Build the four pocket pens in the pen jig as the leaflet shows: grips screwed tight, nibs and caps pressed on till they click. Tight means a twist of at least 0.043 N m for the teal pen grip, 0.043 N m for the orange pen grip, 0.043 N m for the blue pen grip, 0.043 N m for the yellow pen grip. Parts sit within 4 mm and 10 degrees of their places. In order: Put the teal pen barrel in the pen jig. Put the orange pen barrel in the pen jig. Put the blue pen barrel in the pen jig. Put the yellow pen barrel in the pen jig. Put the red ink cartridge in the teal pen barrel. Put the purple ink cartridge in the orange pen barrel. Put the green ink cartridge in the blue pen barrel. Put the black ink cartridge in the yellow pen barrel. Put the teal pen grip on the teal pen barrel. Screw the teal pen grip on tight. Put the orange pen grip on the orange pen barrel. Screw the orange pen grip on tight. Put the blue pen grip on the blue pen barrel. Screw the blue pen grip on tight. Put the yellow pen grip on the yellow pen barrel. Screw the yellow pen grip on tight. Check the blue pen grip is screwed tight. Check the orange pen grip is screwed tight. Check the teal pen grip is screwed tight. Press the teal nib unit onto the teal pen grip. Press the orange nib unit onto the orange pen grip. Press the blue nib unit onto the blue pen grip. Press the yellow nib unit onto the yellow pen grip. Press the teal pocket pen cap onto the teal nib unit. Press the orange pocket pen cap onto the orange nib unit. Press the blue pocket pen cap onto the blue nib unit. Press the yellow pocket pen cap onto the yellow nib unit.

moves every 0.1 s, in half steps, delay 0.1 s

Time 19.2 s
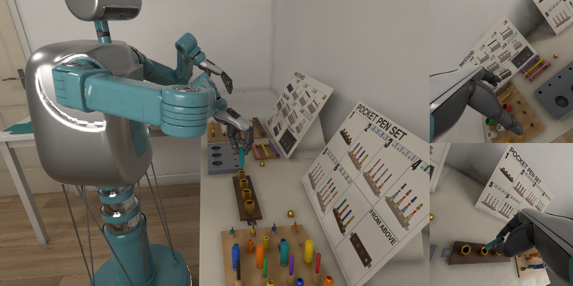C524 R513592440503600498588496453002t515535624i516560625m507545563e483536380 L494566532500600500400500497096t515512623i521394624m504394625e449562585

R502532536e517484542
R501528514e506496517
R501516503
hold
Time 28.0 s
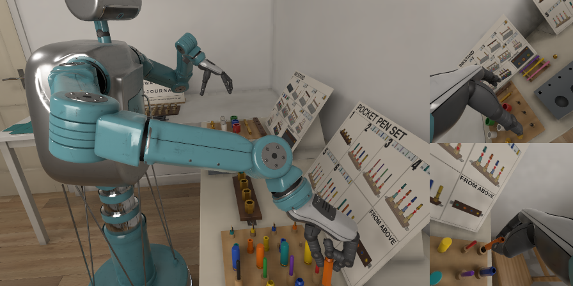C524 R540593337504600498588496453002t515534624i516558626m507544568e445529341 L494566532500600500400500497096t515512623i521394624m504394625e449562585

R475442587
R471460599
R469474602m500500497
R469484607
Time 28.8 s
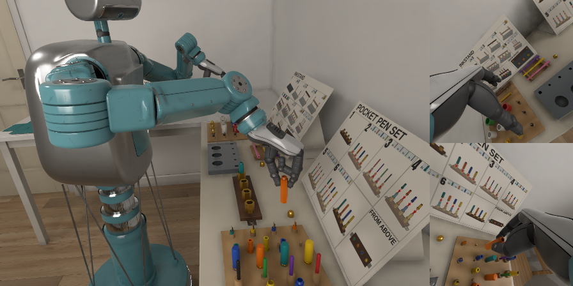C524 R528580379504600498588496453002t515534624i516558626m507544564e450525344 L494566532500600500400500497096t515512623i521394624m504394625e449562585

R469512607
R469518607
R470522605
R468524604e566504558
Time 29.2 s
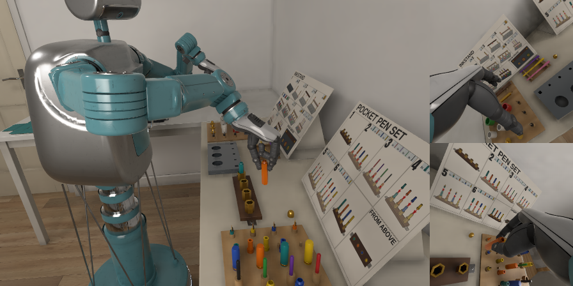C524 R522583402504600498588496453002t515534624i516558626m507544564e463525353 L494566532500600500400500497096t515512623i521394624m504394625e449562585

R469530602e567506568
R471534599
R475538583
R482538563
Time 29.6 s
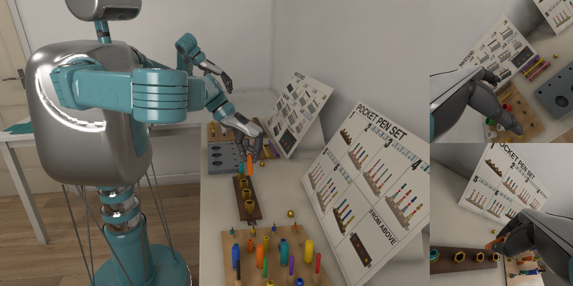C524 R515590424504600498588496453002t515534624i516558626m507544564e477528368 L494566532500600500400500497096t515512623i521394624m504394625e449562585

R488534537
R495530513
R499518502
hold
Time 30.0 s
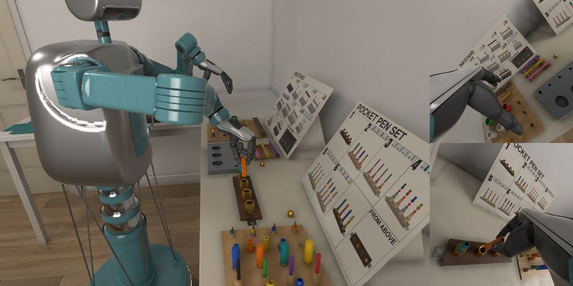C524 R513597431503600498588496453002t515534624i516558626m507544564e479532373 L494566532500600500400500497096t515512623i521394624m504394625e449562585

hold
R500500500
R500502500
R497504501
R496506502
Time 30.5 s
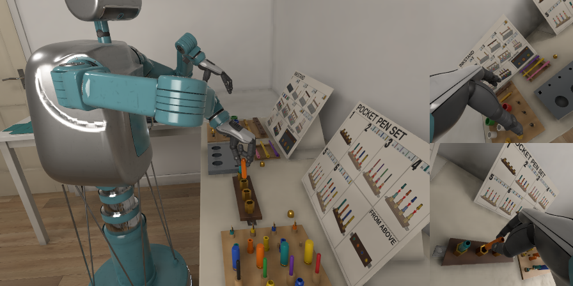C524 R513598431503600498588496453002t515534624i516558626m507544564e479533373 L494566532500600500400500497096t515512623i521394624m504394625e449562585

R497506501
R498508499
R500510500
R500508500
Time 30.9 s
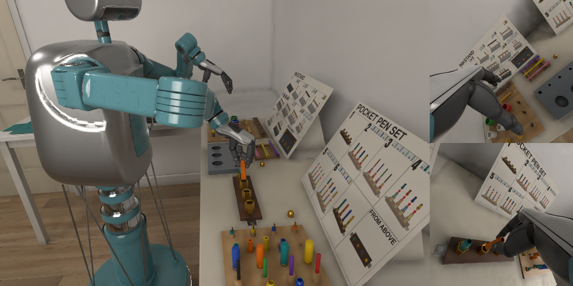C524 R513599431503600498588496453002t515534624i516558626m507544564e480534373 L494566532500600500400500497096t515512623i521394624m504394625e449562585

R500504500
R500504500
R500506500
hold
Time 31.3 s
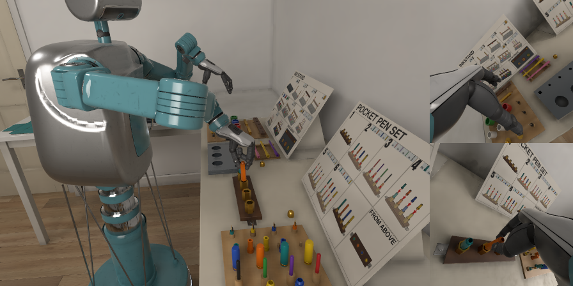C524 R513600431503600498588496453002t515534624i516558626m507544564e480534374 L494566532500600500400500497096t515512623i521394624m504394625e449562585

R500504500
R500506500
R500510500
R500510500
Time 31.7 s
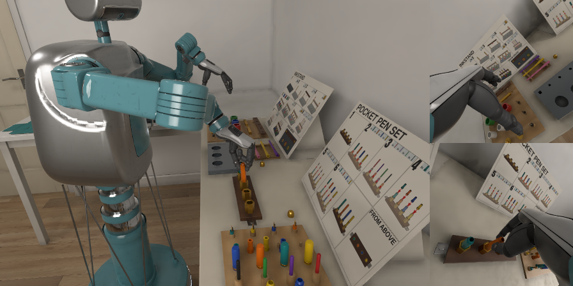C524 R513602431503600498588496453002t515534624i516558626m507544564e480535374 L494566532500600500400500497096t515512623i521394624m504394625e449562585

R500510500
R500510500
R500510500
R500510500
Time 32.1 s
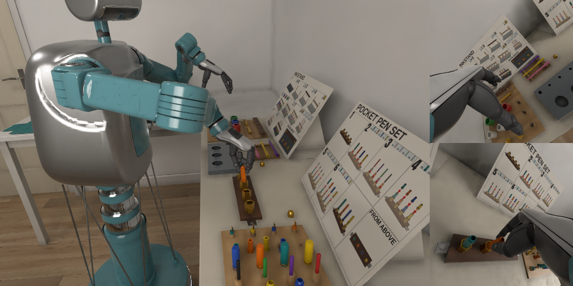C524 R513604431503600498588496453002t515534624i516558626m507544564e480536374 L494566532500600500400500497096t515512623i521394624m504394625e449562585

R500510500
R500510500
R500510500
R500510500
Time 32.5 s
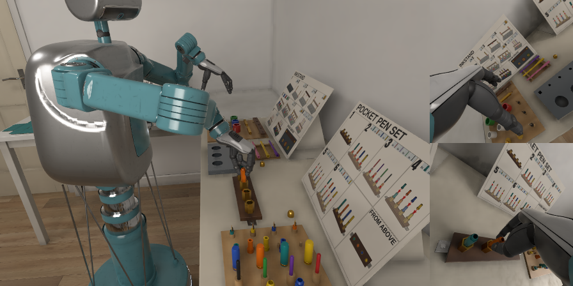C524 R513606431503600498588496453002t515534624i516558626m507544564e480537375 L494566532500600500400500497096t515512623i521394624m504394625e449562585

R500510500
hold
hold
hold
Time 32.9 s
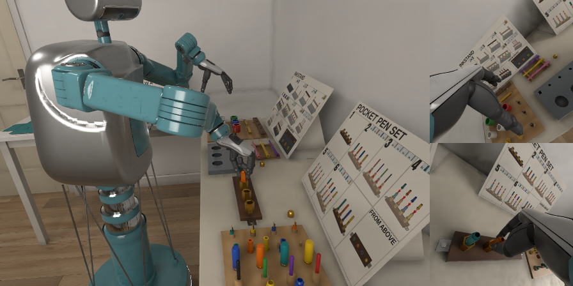C524 R513608431503600498588496453002t515534624i516558626m507544564e480538375 L494566532500600500400500497096t515512623i521394624m504394625e449562585

Rt501505499i501496499
R498498499t500499500i500499500
Ri500501500
Rt500498500i500501500
Rt500498500i500502500
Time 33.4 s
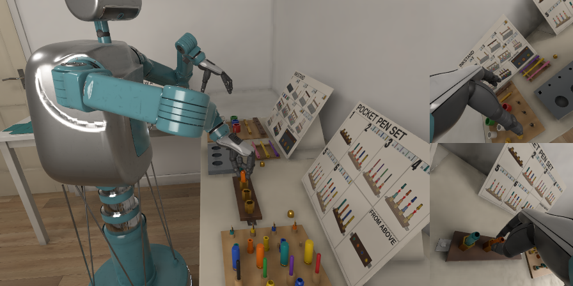C524 R513607431503600498588496453005t515532625i516560626m507544564e480538375 L494566532500600500400500497096t515512623i521394624m504394625e449562585

R500496500t500497500i500503500
R500482500t500495500i499506499m500500502
R501466498m500499507
R501458494t500498500
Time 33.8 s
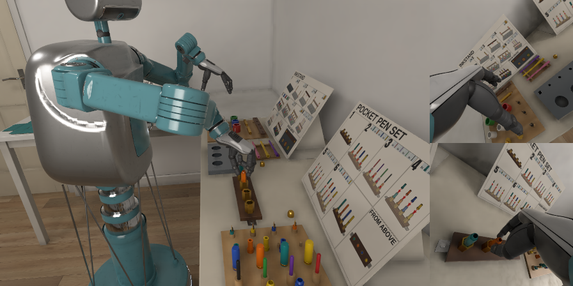C524 R513604431503600498588496453012t515528625i515565625m507544566e479536374 L494566532500600500400500497096t515512623i521394624m504394625e449562585

R504460486i500501500m500500503
R507466460m499500502
R511470433m499500502
R515474409
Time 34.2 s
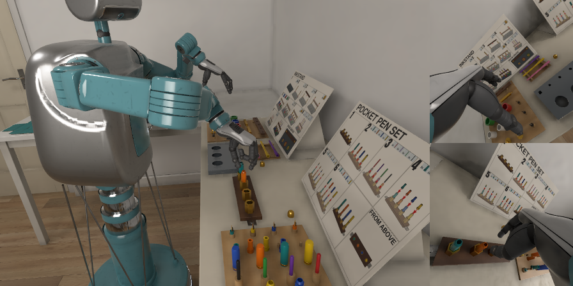C524 R514596422504600498588496453013t515527625i515567625m506543571e475531365 L494566532500600500400500497096t515512623i521394624m504394625e449562585

R517480399m500500502
R520484394m500500502
R518486393m500500502
R518488393m500501502
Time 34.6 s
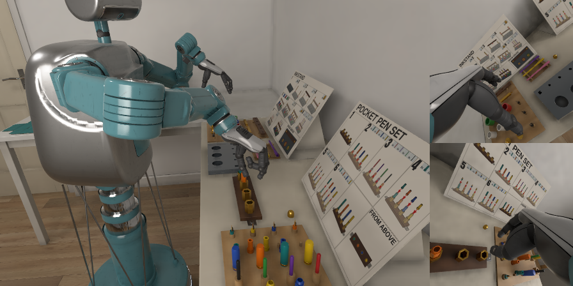C524 R518592400503600498588496453013t515527625i515567625m506543573e459528349 L494566532500600500400500497096t515512623i521394624m504394625e449562585

R518492393
R518494393
R519494391
R519496391
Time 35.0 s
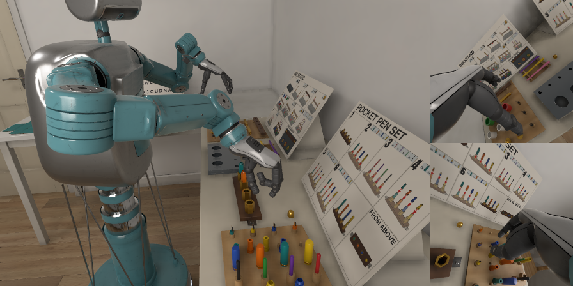C524 R521590376503600498588497453013t515527625i515567625m506544574e444528341 L494566532500600500400500497096t515512623i521394624m504394625e449562585

R518498393
R518502393
R518504393
R520508394
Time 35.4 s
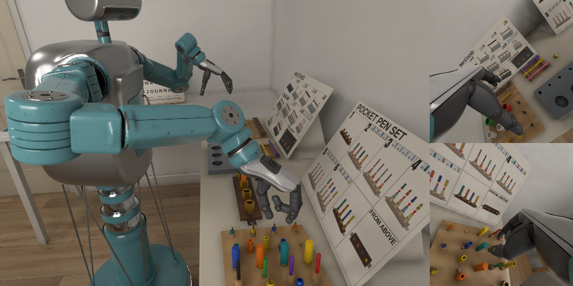C524 R525591352503600499588497453013t515527625i515567625m506544574e435529337 L494566532500600500400500497096t515512623i521394624m504394625e449562585

R517512399e493494496
R513518417e500496500
R512522440
R505530468
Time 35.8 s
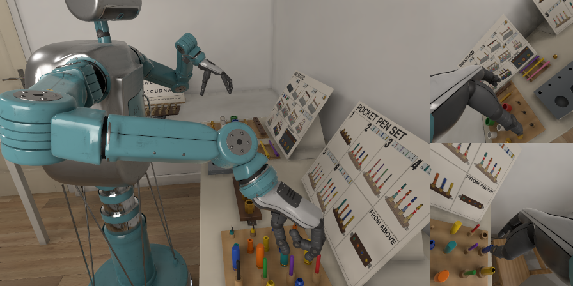C524 R528594334503600499588497453013t515527625i515567625m506544574e434529337 L494566532500600500400500497096t515512623i521394624m504394625e449562585

R502528489
R500516500
hold
hold
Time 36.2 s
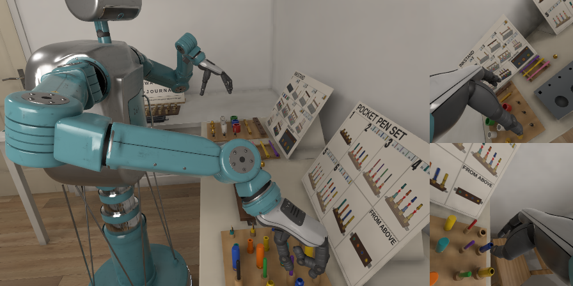C524 R528598333503600498588496453013t515527625i515567625m506544574e435530337 L494566532500600500400500497096t515512623i521394624m504394625e449562585

hold
R501514498
R501528498
R501536498
R500536500t500504500i500498500
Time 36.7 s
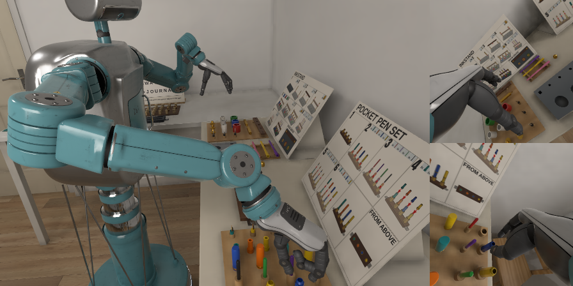C524 R528602333503600498588496453013t515527625i515567625m506544574e437531338 L494566532500600500400500497096t515512623i521394624m504394625e449562585

R500532500t500506500i500496500
R500526500t500506500i500496500
R500514500t500506500i500496500
R500506500t500505500i500495500
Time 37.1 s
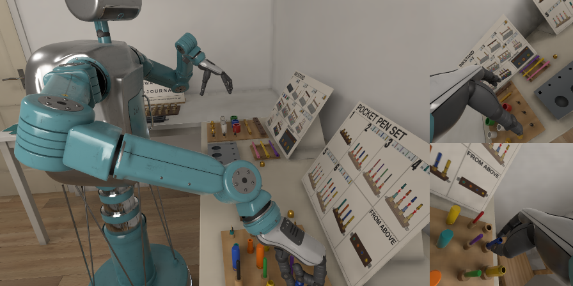C524 R528608333503600498588496453005t515533625i515563625m506544574e438532339 L494566532500600500400500497096t515512623i521394624m504394625e449562585

R500500500t500505500i500495500
Rt500503499i500498499
Rt501506497i501495498m500500498
R500498500t501509496i501493497m500500497
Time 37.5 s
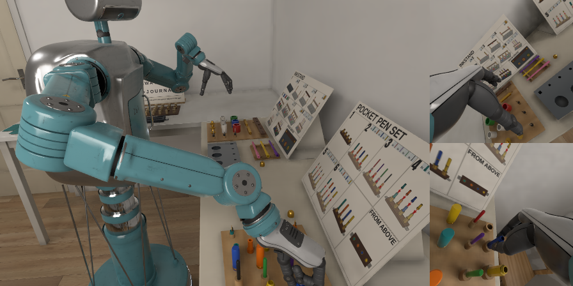C524 R528609333503600498588496453002t515535625i515561626m506544574e438532339 L494566532500600500400500497096t515512623i521394624m504394625e449562585

R500482500t501508497m500500497
R502460501i501493498m500500497
R499436506m500500497
R495420516m500500497
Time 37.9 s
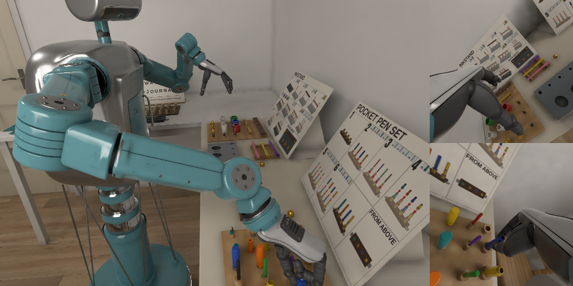C524 R528603333503600498588496453001t515536624i516561625m506544570e436530338 L494566532500600500400500497096t515512623i521394624m504394625e449562585

R493416540
R489422563m500500497
R485438582
R481456593
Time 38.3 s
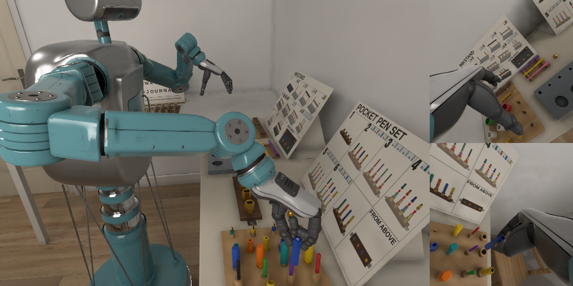C524 R527585343504600498588496453001t515536624i515561625m506544567e433528337 L494566532500600500400500497096t515512623i521394624m504394625e449562585

R481472602m500500497
R480486606e530484508
R480498606e537484512
R480502606e546488517
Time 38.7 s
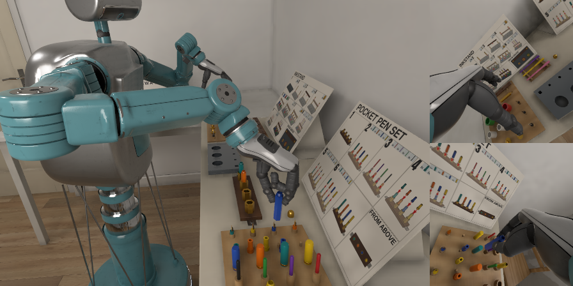C524 R523580365504600498588496453001t515536624i515561625m506544564e438525338 L494566532500600500400500497096t515512623i521394624m504394625e449562585

R480510606e554496522
R480514606e562496529
R481522605
R481526605
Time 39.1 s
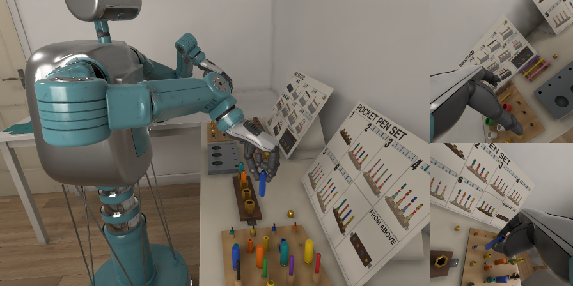C524 R518582388504600498588496453001t515536624i515561625m506544564e452525345 L494566532500600500400500497096t515512623i521394624m504394625e449562585

R481532602
R482536596
R485540582502498501500
R489542563
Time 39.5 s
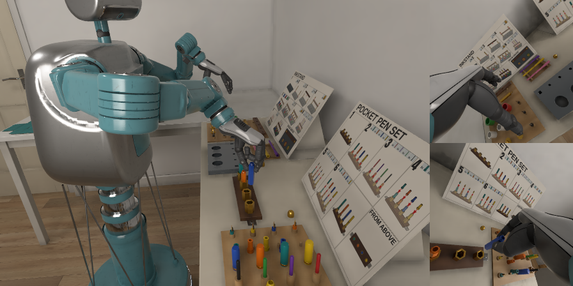C524 R515590410504600498588496453001t515536624i515561625m506544564e467528356 L494566532500600500400500497096t515512623i521394624m504394625e449562585

R493538535e529514533
R496530514
R500516504
R500506500
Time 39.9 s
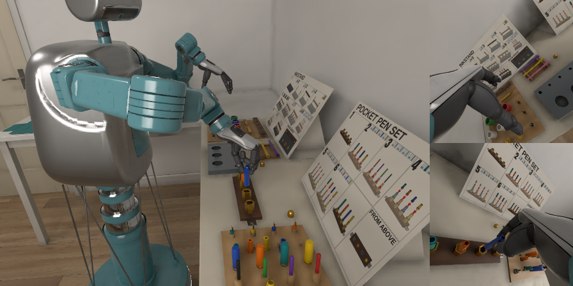C524 R513597417503600499588496453001t515536624i515561625m506544564e471530361 L494566532500600500400500497096t515512623i521394624m504394625e449562585

hold
hold
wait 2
R498504499
R498510499
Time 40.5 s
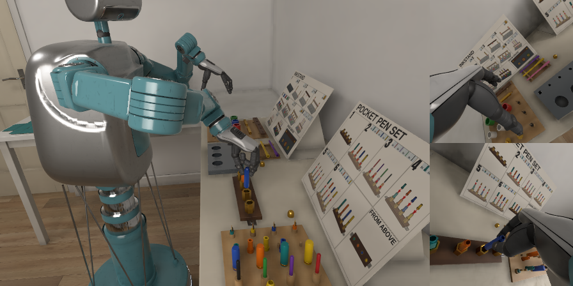C524 R513598417503600499588497453001t515536624i515561625m506544564e471530361 L494566532500600500400500497096t515512623i521394624m504394625e449562585

R500512500
R500510500
R500508500
R500506500
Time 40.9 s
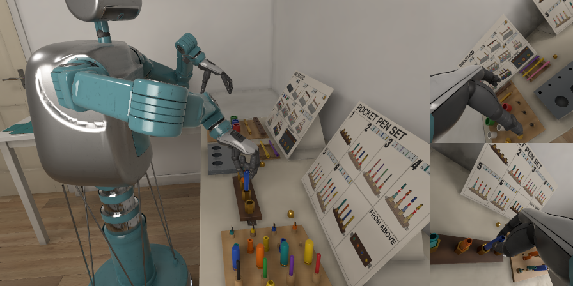C524 R513600417503600499588496453001t515536624i515561625m506544564e471532361 L494566532500600500400500497096t515512623i521394624m504394625e449562585

R500504500
R500504500
R500504500
R500506500
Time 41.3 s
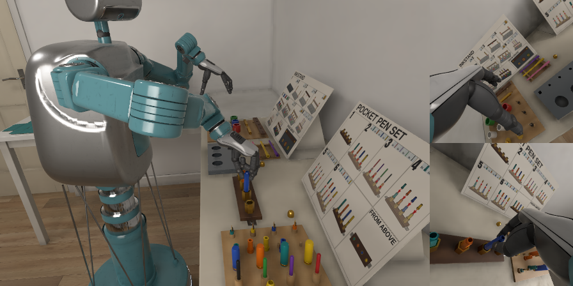C524 R513601417503600499588497453001t515536624i515561625m506544564e471532361 L494566532500600500400500497096t515512623i521394624m504394625e449562585

R500508500
R500508500
R500510500
R500510500
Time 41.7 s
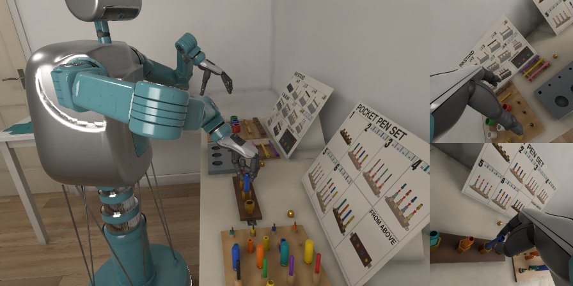C524 R513603417503600499588496453001t515536624i515561625m506544564e471533361 L494566532500600500400500497096t515512623i521394624m504394625e449562585

R499510502
R499510502t500507499i501492498m500501499
R500510500
R500510500
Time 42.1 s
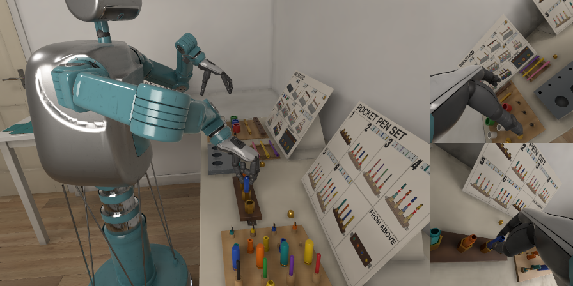C524 R513605417503600499588497453002t515536625i516560625m507545563e472534362 L494566532500600500400500497096t515512623i521394624m504394625e449562585

R500510500
R500510500
R500510500
R500508500
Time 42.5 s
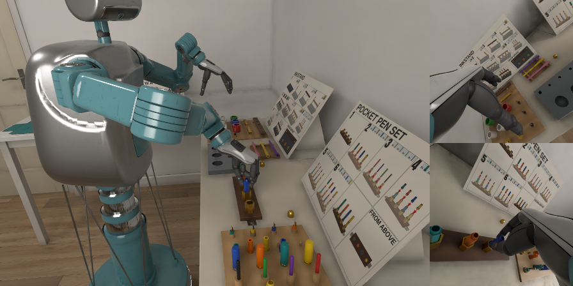C524 R513607417503600499588497453002t515536625i516560625m507545563e472535362 L494566532500600500400500497096t515512623i521394624m504394625e449562585

R500506500
hold
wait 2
R500498500t500504499i500496499
Rt501500500i500499500
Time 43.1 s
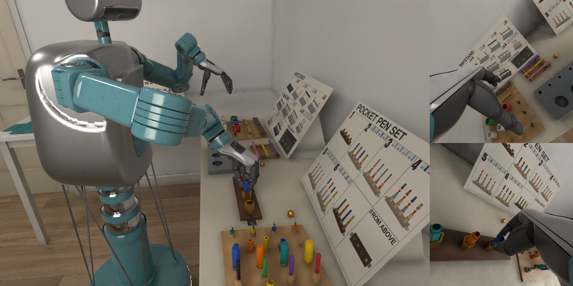C524 R513608417503600499588497454002t515536625i516560625m507545563e472536362 L494566532500600500400500497096t515512623i521394624m504394625e449562585

Rt500499500i500501500
Rt500498500i500502500
Rt500498500i500502500
R500496500t500497500i500503500
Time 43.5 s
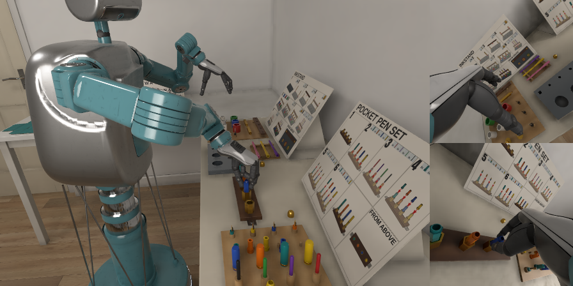C524 R513608417503600499588497453005t515534625i515562625m507545563e472536362 L494566532500600500400500497096t515512623i521394624m504394625e449562585

R498482499t500493500i500505500m500498503
R498466499i500503500m500499503
R500458496t500496499m500499507
R501460487t500499499m500501505
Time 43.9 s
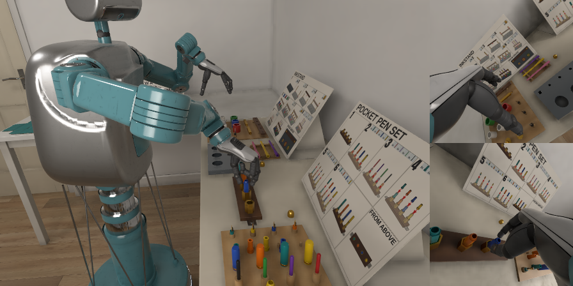C524 R513602417503600499588496454013t515527625i515567626m507544566e471533361 L494566532500600500400500497096t515512623i521394624m504394625e449562585

R501464462m500500503
R503468435m500500502
R504474412m500500502
R502478400m500500502
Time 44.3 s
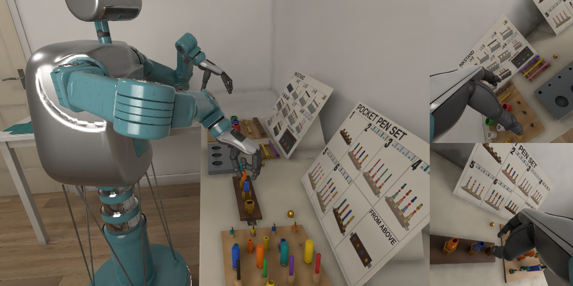C524 R513595406503600499588496454013t515527624i516567626m507544570e460529351 L494566532500600500400500497096t515512623i521394624m504394625e449562585

R503482395m500500502
R504486394m500500502
R505490392498500499500m500500502
R504492394
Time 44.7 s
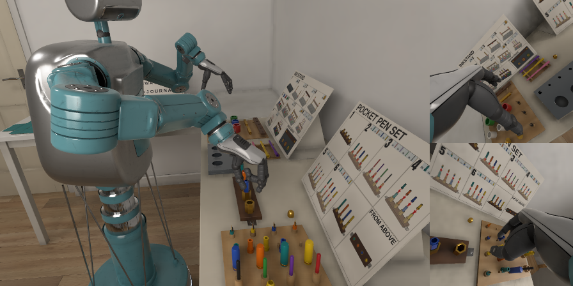C524 R514591383503600499589497454013t515527624i516567626m507544573e441529340 L494566532500600500400500497096t515512623i521394624m504394625e449562585

R504494394
R505496392
R505500392
R504504394
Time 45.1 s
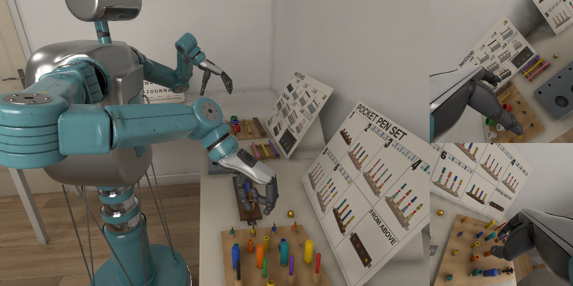C524 R515590360503600498589496454013t515527624i516567626m507544574e427530335 L494566532500600500400500497096t515512623i521394624m504394625e449562585

R504508396
R504512401
R502518420
R501524443
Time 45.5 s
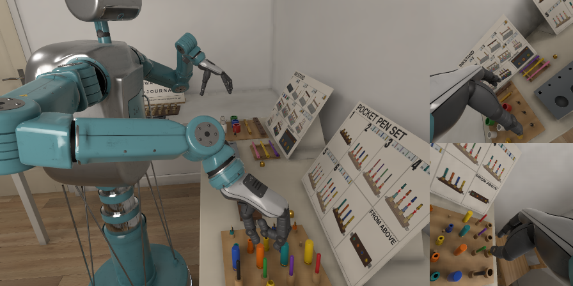C524 R515592338503600499589496454013t515527624i516567626m507544574e421530335 L494566532500600500400500497096t515512623i521394624m504394625e449562585

R502528469
R502528489
R500518500
hold
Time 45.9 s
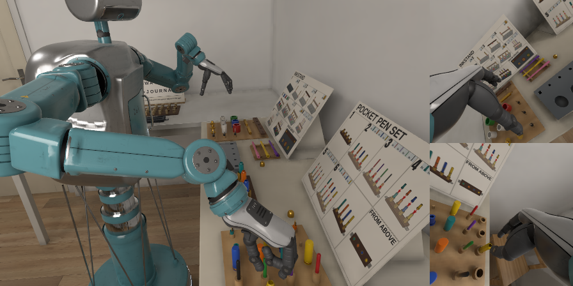C524 R515598332503600498589496454013t515527624i516567626m507544574e422530335 L494566532500600500400500497096t515512623i521394624m504394625e449562585

hold
hold
R501512498
R501526498
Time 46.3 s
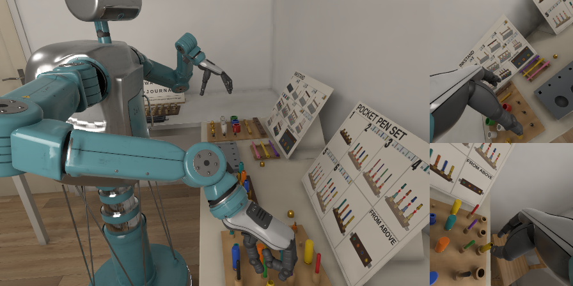C524 R515598332504600498588496454013t515527624i516567626m507544574e422531335 L494566532500600500400500497096t515512623i521394624m504394625e449562585

R500536500
R499536502t500502500i500497500
R500532500t500504500i500495500
R500526500t500504500i500495500
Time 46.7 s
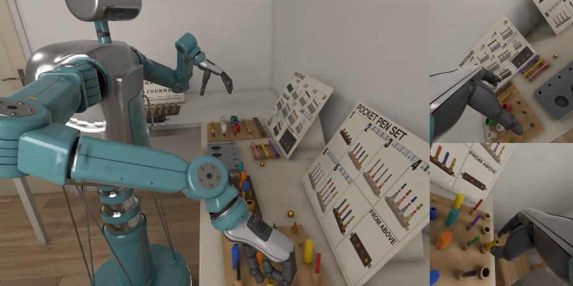C524 R515606332503600498589496454011t515528624i516565626m507544574e425531335 L494566532500600500400500497096t515512623i521394624m504394625e449562585

R500516500t500504500i500494500
Rt500504500i500494500
Rt500504500i501494500
Rt500500499i500498499
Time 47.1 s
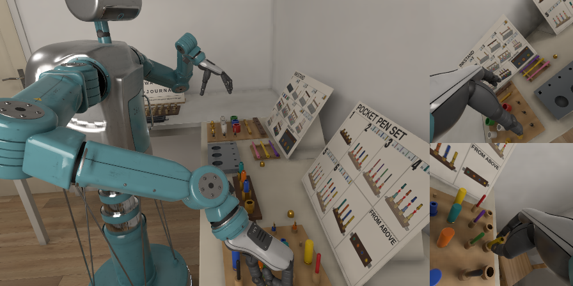C524 R515609332503600498589496454004t515532624i516559626m507544574e426532335 L494566532500600500400500497096t515512623i521394624m504394625e449562585

Rt500504499i501494498m500500499
R500498500t501508498i501492497m500500497
R500482500
R499464502t501509498m500500497
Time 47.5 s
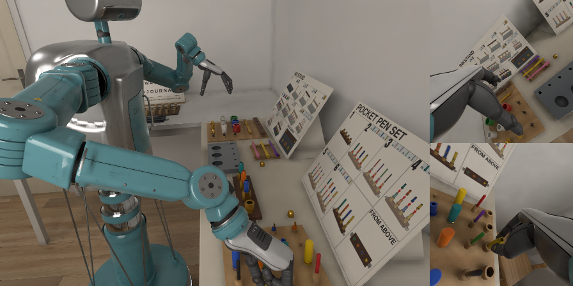C524 R515608332503600498589496454003t515533624i516557625m507544572e425532335 L494566532500600500400500497096t515512623i521394624m504394625e449562585

R499442506t501508498i501492498m500500497
R501424514m500500497
R499420538m500500497
R499428562
